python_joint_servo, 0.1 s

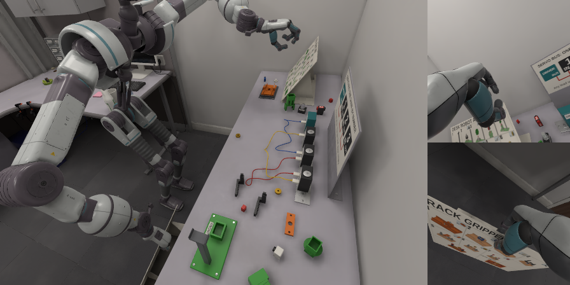R joints 71 69 -122 94 -1 -23 102, 291 -496 422, -39 -1 -92, 92 1 -39, 0, tips 22 51 153, 30 67 155, 6 69 154. L joints 161 70 -143 128 16 -55 98, 741 357 1119, 57 8 -82, -81 -11 -58, 8, tips 24 -38 133, 26 -78 135, 8 -54 93. Torso joints 445. Base. Camera 813 -751 1483, -34 66 -67, 92 37 -11
right.servo_j([1.235, 1.202, -2.135, 1.642, -0.025, -0.394, 1.778])
right.gripper.move(0.000)
right.move_thumb(0.022, 0.051, 0.153)
right.move_index(0.030, 0.067, 0.155)
right.move_middle(0.006, 0.069, 0.154)
left.servo_j([2.810, 1.227, -2.488, 2.236, 0.272, -0.967, 1.703])
left.gripper.move(0.008)
left.move_thumb(0.024, -0.038, 0.133)
left.move_index(0.026, -0.078, 0.135)
left.move_middle(0.008, -0.054, 0.093)
torso.move(0.445)
base.move(0.000, 0.000, 0.000)

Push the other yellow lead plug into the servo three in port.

right.servo_j([1.375, 1.342, -2.172, 1.819, 0.205, -0.432, 1.505])
right.move_thumb(0.025, 0.084, 0.136)
right.move_index(0.029, 0.043, 0.143)
right.move_middle(0.007, 0.060, 0.149)
left.servo_j([2.811, 1.230, -2.489, 2.237, 0.271, -0.966, 1.702])
left.move_thumb(0.025, -0.039, 0.133)
left.move_middle(0.008, -0.055, 0.092)
